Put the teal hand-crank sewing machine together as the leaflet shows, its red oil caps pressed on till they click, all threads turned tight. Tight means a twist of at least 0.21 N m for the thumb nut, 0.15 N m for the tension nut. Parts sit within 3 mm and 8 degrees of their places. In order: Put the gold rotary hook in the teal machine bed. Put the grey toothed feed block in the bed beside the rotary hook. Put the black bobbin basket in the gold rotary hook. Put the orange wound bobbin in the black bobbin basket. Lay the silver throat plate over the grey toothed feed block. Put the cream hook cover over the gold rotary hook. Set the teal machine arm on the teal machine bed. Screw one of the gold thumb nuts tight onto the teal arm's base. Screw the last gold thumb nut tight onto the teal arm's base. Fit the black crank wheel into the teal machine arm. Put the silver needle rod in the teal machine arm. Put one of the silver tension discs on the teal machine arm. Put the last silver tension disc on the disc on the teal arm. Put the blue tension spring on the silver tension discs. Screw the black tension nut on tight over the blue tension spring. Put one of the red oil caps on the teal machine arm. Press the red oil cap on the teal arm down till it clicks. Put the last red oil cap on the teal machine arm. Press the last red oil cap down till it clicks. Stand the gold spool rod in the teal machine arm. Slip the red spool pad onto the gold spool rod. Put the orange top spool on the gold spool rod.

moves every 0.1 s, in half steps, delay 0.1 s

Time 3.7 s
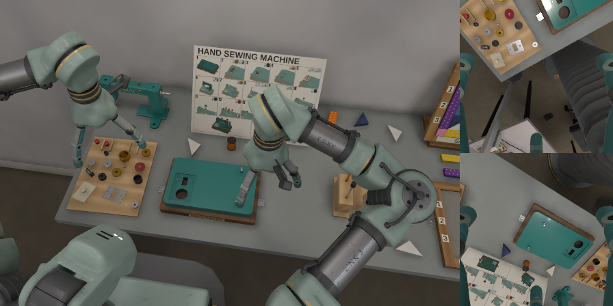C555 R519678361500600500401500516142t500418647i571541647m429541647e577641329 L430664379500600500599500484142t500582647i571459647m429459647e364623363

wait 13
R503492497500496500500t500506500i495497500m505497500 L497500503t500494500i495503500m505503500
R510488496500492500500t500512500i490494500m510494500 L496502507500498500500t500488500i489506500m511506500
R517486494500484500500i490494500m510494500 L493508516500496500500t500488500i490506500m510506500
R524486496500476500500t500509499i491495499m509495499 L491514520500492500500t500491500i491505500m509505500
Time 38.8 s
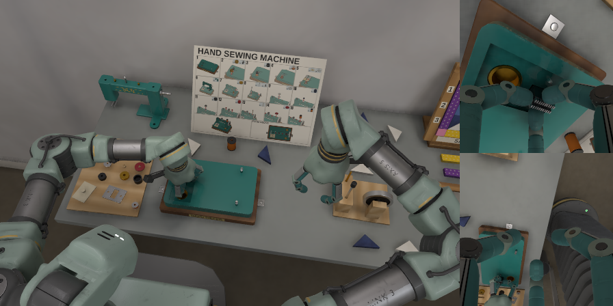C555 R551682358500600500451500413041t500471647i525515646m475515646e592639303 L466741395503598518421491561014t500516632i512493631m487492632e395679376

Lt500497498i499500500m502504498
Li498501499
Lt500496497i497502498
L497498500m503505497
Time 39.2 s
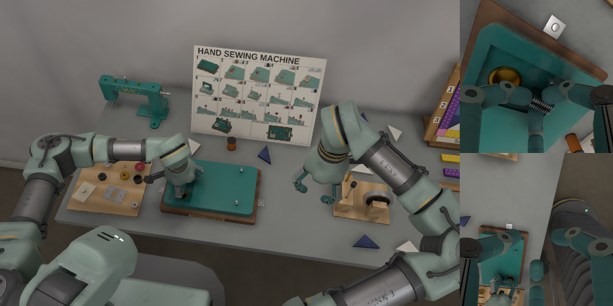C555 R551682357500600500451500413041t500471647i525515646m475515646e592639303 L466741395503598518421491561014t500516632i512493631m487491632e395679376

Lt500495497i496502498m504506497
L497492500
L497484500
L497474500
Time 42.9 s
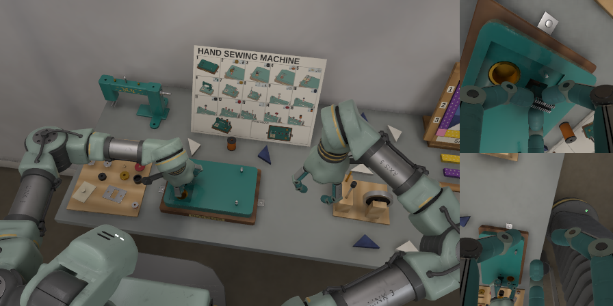C555 R551682358500600500451500413041t500471647i525515646m475515646e592639303 L466737395504596526421487560013t500516632i510494630m487492632e393674377

L499506501487498501500
L499508501482498501500
L499508501483498500500i499500500m505507495
L499510499487500501500
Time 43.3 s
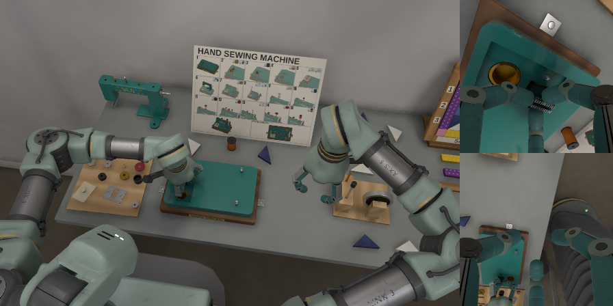C555 R551682358500600500451500413041t500471647i525515646m475515646e592639303 L466739395503598520421491560013t500516632i510494630m487492632e394674377

L497510497
L497510497497500500500
Lt500497498i501499501m504505497
Lm503505497
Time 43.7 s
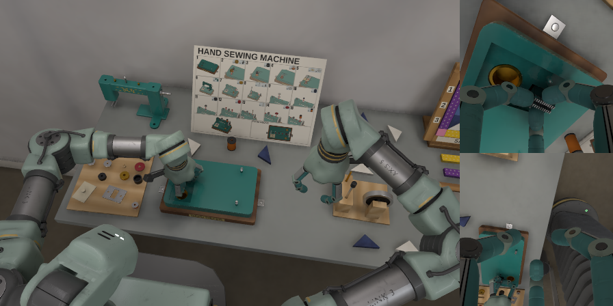C555 R551682358500600500451500413041t500471647i525515646m475515646e592639303 L466741395503599516421493560013t500516632i510494631m486492632e395676377

hold
Li498501498m504504497
Lt500498499i500501499m502503498
Li501500500m502503499
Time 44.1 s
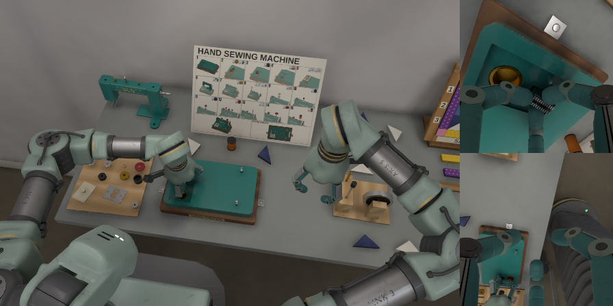C555 R551682357500600500451500413041t500471647i525515646m475515646e592639303 L466741395503599515421493560014t500516632i511493631m487492632e394676377

Lt500497499i500501500m502504498
L499492499m503504498
L499484499i499501499m502503498
L499476499t500498499i500499500
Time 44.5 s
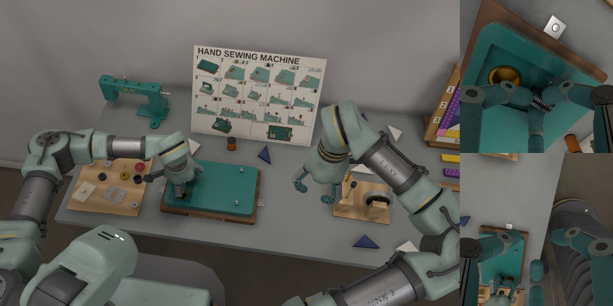C555 R551682358500600500451500413041t500471647i525515646m475515646e592639303 L466741395503599516420493560014t500516632i512494631m487492632e394676377

L499470499t500497498i499500500m502504498
L497478497i499500500m503504497
L497488497m502503498
Lt500498498i501500500
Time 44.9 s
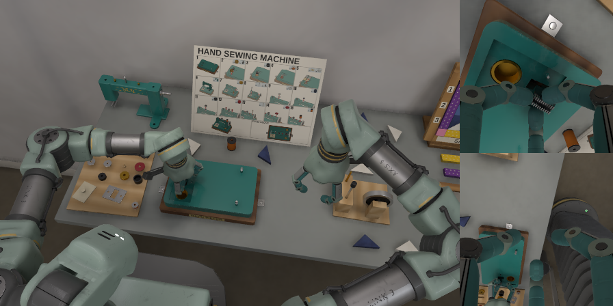C555 R551682358500600500451500413041t500471647i525515646m475515646e592639303 L466737395503599515420493560014t500516632i511493631m487492632e394674377

Lt500497498i500500499m502504498
Li499501499m503504497
Lm502503498
Lt500498499i500500501
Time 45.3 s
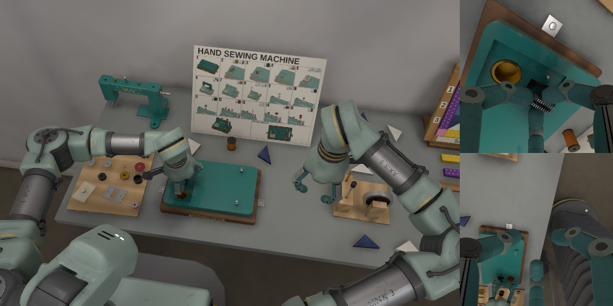C555 R551682358500600500451500413041t500471647i525515646m475515646e592639303 L466737395503599515421493560014t500516632i511494631m487492632e394674377

hold
Lt500497498i499500500m503504497
L499496499497500500500
L499496499493500501500i500500499m502503498
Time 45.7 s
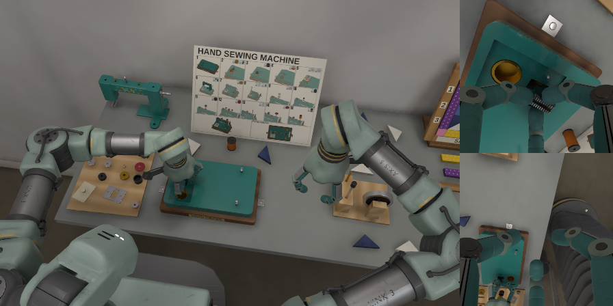C555 R551682358500600500451500413041t500471647i525515646m475515646e592639303 L466737395503599515421493560014t500516632i511493631m487492632e394674377

L499496499483500503500m503504498
L499496499476502504500i500501500
L499496499470502504500i498501499
L499496499470502504500t500498499i500500501m502503498
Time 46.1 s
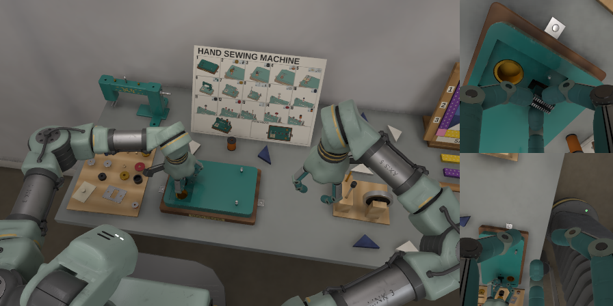C555 R551682358500600500451500413041t500471647i525515646m475515646e592639303 L466737395502600507421497561014t500516632i511494631m487492632e396673378

L499498499475500506500
L499498499482500504500t500497498m503504497
Li499501499
L497496497494500500500
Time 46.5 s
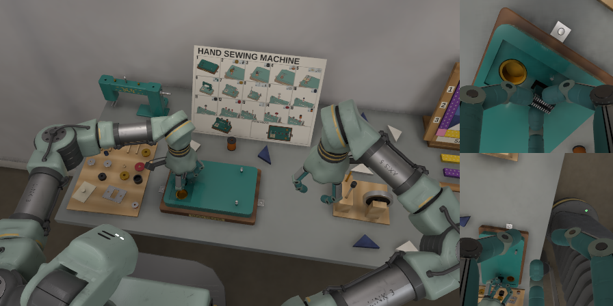C555 R551682358500600500451500413041t500471647i525515646m475515646e592639303 L466737395499600493421503561014t500516632i511493632m487492632e399673378

hold
hold
hold
L497504497
L497510497
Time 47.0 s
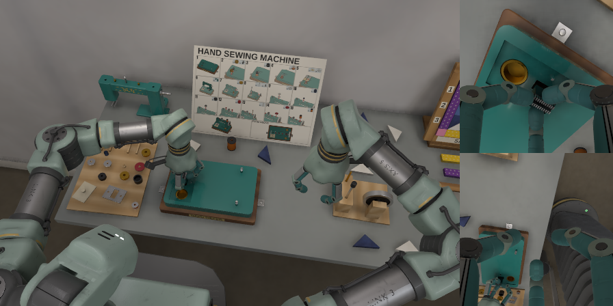C555 R551682358500600500451500413041t500471647i525515646m475515646e592639303 L466737395499600492421504561013t500516632i511494631m487492632e400673378

L497514497
L496512499
L496510499
L497508497
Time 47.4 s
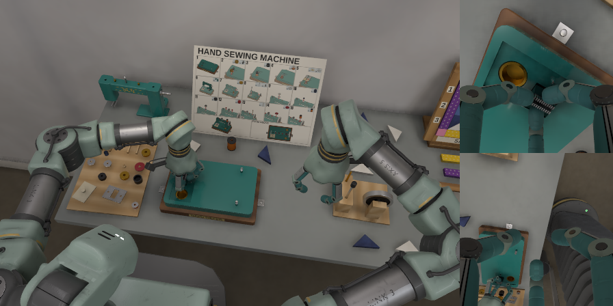C555 R551682358500600500451500413041t500471647i525515646m475515646e592639303 L466739395499600492421504561013t500516632i511494631m487492632e400674378

hold
hold
hold
hold
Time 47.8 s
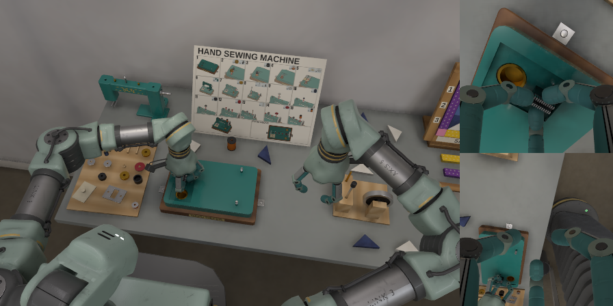C555 R551682358500600500451500413041t500471647i525515646m475515646e592639303 L466741395499600492421504561013t500516632i511494631m487492632e400675378

L499502499
L499506499i500499500m502503498
Lt500499499i500499500m501501499
Lt500501500i501500500m499500500
Lt500503500i502499500m498499500
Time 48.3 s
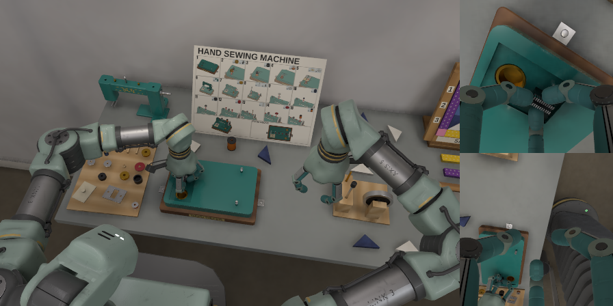C555 R551682358500600500451500413041t500471647i525515646m475515646e592639303 L466742395499600492421504561014t500516632i511493631m486492632e400675377

Lt500504500i503499500m497498500
Lt500503500i504498501
Li504498501
Li503498501
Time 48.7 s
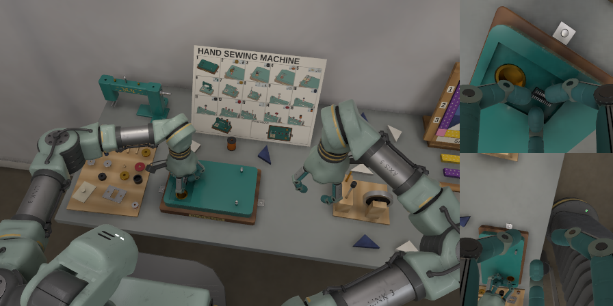C555 R551682358500600500451500413041t500471647i525515646m475515646e592639303 L466742395499600492421504561020t500520632i514492631m484490632e400675377

hold
hold
L496496499t500504501i504497501m496498501
L496490499t500508501i508496501m493496501
L493480499500502500500t500507500m493496500
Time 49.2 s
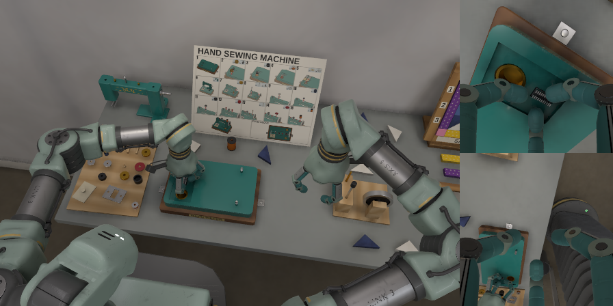C555 R551682358500600500451500413041t500471647i525515646m475515646e592639303 L466742395499600492421504561026t500521632i518490632m482489632e400675377

L477472503503504500500
L453466507503506500500
L418470514504510499500m499500500
L390476519506514497500
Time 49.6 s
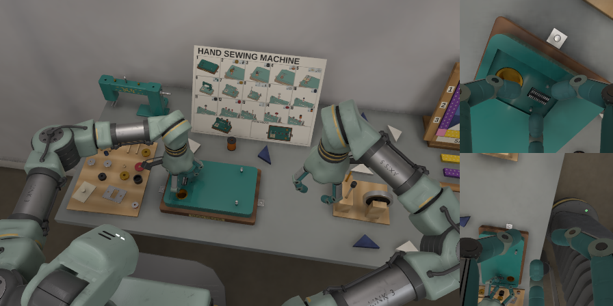C555 R551682358500600500451500413041t500471647i525515646m475515646e592639303 L462738396499600493422504563039t500527632i524487633m476486632e397673378

L366490524508518497500
L356498525508520497500
L361510525508518500500
L380516521507516499500
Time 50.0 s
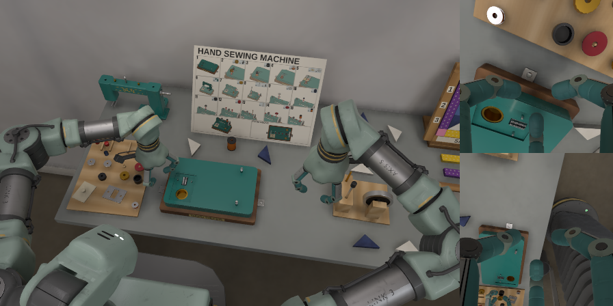C555 R551682358500600500451500413041t500471647i525515646m475515646e592639303 L443736400500600497429502570039t500527632i524487633m476486632e380670376

L411520515506512500500
L441520508
L467514504
hold
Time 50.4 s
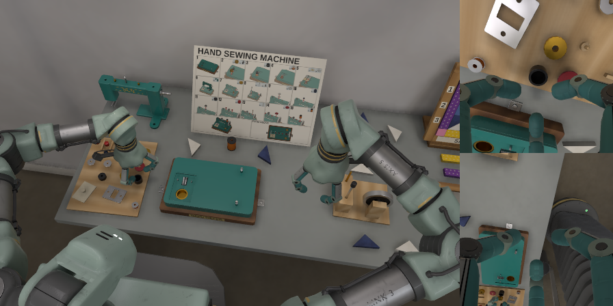C555 R551682358500600500451500413041t500471647i525515646m475515646e592640303 L429740403500600500433500574039t500527632i524487633m476486632e367670371

hold
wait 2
L499506499
L499518499
L500532497
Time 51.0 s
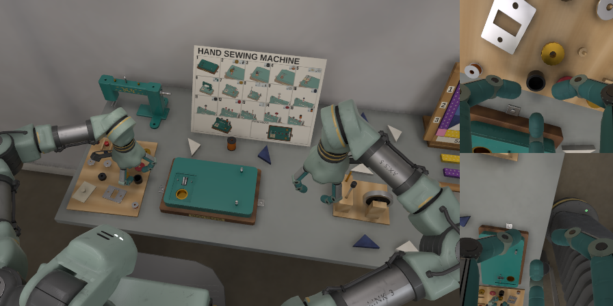C555 R551682358500600500451500413041t500471647i525515646m475515646e592639303 L428741403500600500433500574039t500527632i524487633m476486632e366671371

L499542496
L499540496
L499534496
L499526499
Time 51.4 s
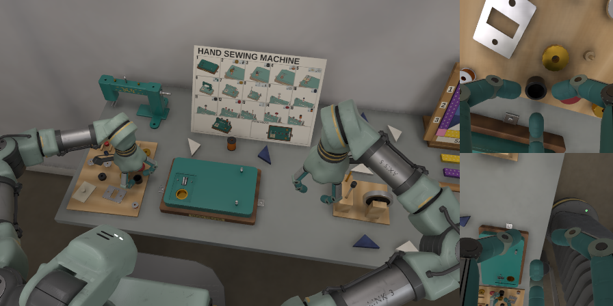C555 R551682358500600500451500413041t500471647i525515646m475515646e592639303 L428746403500600500433500574039t500527632i524487633m476486632e366674370

L499520499
hold
hold
hold
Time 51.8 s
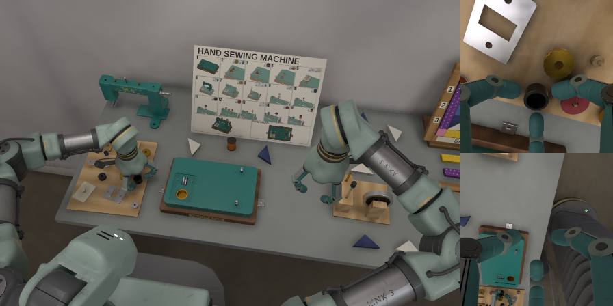C555 R551682358500600500451500413041t500471647i525515646m475515646e592639303 L428750403500600500433500574039t500527632i524487633m476486632e367677370

Lt500496500i496502499m503502500
Lt500489500i490505499m510506500
Lt500498499i496502498m503501499
Lt500499500i498501500m502501500
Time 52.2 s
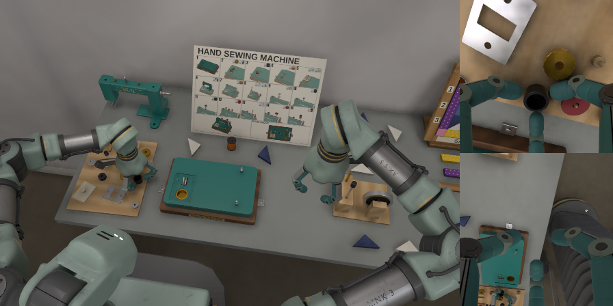C555 R551682358500600500451500413041t500471647i525515646m475515646e592639303 L428751403500600500433500574032t500524632i521488633m479488633e367677370

Lt500503500i499500500m501500500
Lt500498499i496502498m505503498
Lt500495498i492504496m508505496
Lt500495501i496502501m504502501
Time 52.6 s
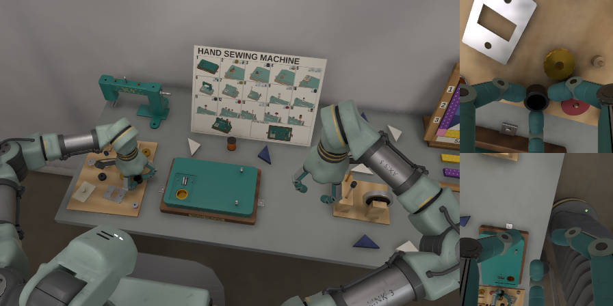C555 R551682358500600500451500413041t500471647i525515646m475515646e592639303 L428751403500600500433500574026t500523632i518490632m482489632e367677370

Lt500499500i500500501m501500500
Lt500497498i497502498m504502497
Lt500495496i492505494m508505494
Lm508505494
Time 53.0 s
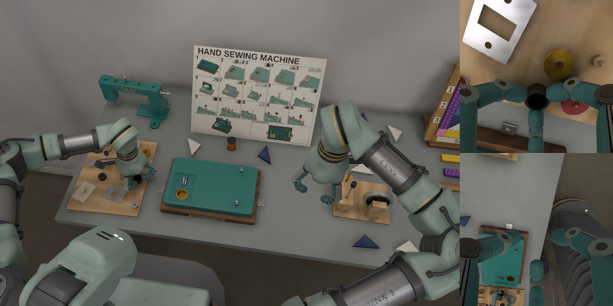C555 R551682358500600500451500413041t500471647i525515646m475515646e592639303 L428750403500600500433500574024t500521632i517490633m484490632e367677370

hold
Lm507504496
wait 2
L499492499
L500484497
L506474494500504500500
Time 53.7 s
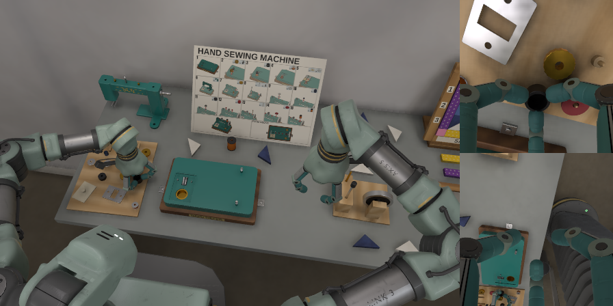C555 R551682358500600500451500413041t500471647i525515646m475515646e592639303 L428751403500600500433500574022t500520632i516491631m484491631e367677370

L514466492500508500500
L531458483500518500500
L548454475500528500500
L568448466500538500500
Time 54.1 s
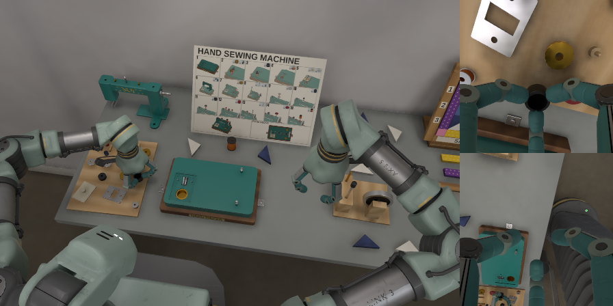C555 R551682358500600500451500413041t500471647i525515646m475515646e592639303 L430746402500600500436500577022t500520632i516491631m484491631e368674371

L581448459500546500500
L592448456500550500500
L596454452500550500500
L599460452500550500500
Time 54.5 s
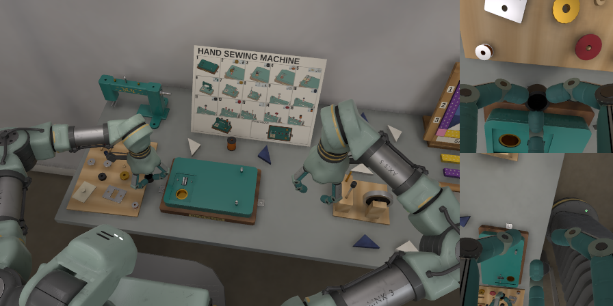C555 R551682358500600500451500413041t500471647i525515646m475515646e592639303 L443738396500600500458500591022t500520632i516491631m484491631e378668375

L601472451500550500500
L591486455500546500500
L576502461500540500500
L554514472499528499500
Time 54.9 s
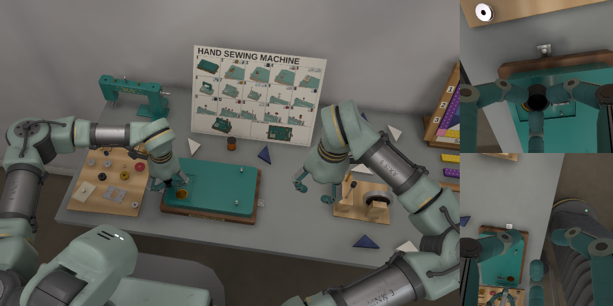C555 R551682358500600500451500413041t500471647i525515646m475515646e592639303 L457734389499600500480500598022t500520632i516491631m484491631e388666378

L534520480500518497500
L516516490500510497500
hold
L500502497
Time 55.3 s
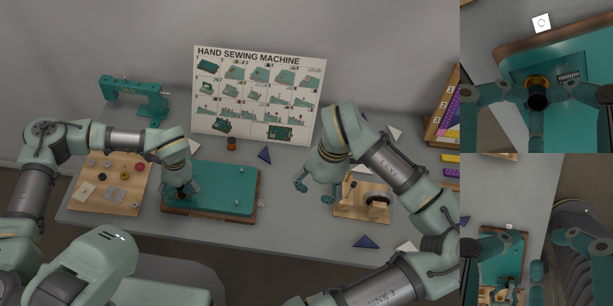C555 R551682358500600500451500413041t500471647i525515646m475515646e592639303 L464737386500600500493500600022t500520632i516491631m484491631e395667378

hold
hold
hold
L497506497503500503500
L499514496506500503500
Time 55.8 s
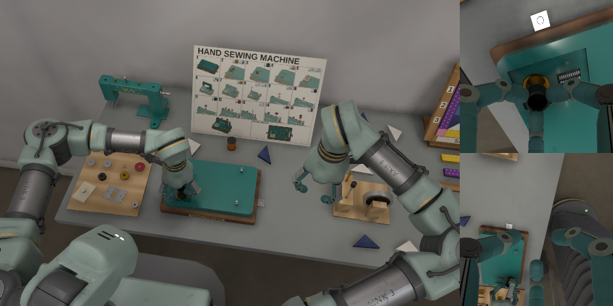C555 R551682358500600500451500413041t500471647i525515646m475515646e592639303 L465737386500600500494500600022t500520632i516491631m484491631e395668378

L497522494507500504500
L499524496508500503500
L497520497506500503500
L497516497
